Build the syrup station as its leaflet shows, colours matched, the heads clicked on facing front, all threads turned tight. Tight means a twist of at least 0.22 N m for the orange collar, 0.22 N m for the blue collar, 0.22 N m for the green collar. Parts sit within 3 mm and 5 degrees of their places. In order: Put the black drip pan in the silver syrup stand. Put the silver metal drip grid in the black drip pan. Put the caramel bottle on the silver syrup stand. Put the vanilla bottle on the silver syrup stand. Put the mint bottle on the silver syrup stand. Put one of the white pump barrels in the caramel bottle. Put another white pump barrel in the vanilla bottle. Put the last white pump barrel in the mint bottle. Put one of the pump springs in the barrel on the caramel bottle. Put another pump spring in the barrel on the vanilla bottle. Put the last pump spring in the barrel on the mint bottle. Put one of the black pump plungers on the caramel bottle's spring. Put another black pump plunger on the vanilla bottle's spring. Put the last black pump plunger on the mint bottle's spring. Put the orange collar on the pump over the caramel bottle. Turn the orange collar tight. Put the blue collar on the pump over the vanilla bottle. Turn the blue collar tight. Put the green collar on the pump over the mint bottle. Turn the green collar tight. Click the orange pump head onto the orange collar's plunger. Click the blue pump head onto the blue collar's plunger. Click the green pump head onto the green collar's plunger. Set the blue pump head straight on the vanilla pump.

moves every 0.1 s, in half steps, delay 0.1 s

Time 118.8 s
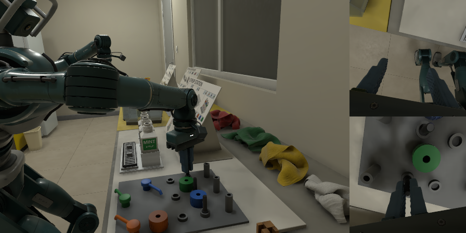C515 R505584410500600500424500435009e464512351 L417538534500600500519500402065e356506572

R470416555500480500500
R456416579500472500500
R447424595500466500500
R445432602500462500500e522462569
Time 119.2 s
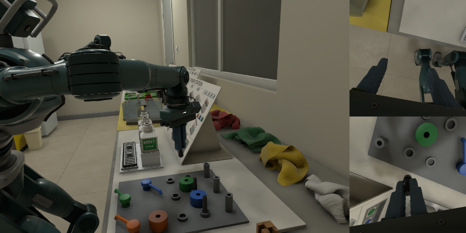C515 R499568421500600500434500425009e465507355 L417538534500600500519500402065e356506572

R443438604500460502500e520462577
R441444606500458502500e518470587
R439446608500458500500e511470588
R439450608500460500500
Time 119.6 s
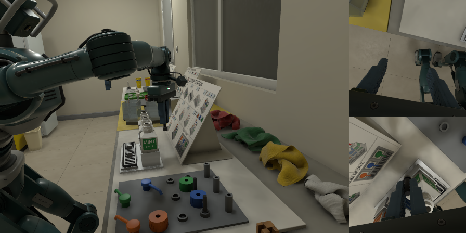C515 R487554444500600500460500408009e470499372 L417538534500600500519500402065e356506572

R439456610500462500500
R437464612500464502500
R439474608502468502500
R452496583502478500500
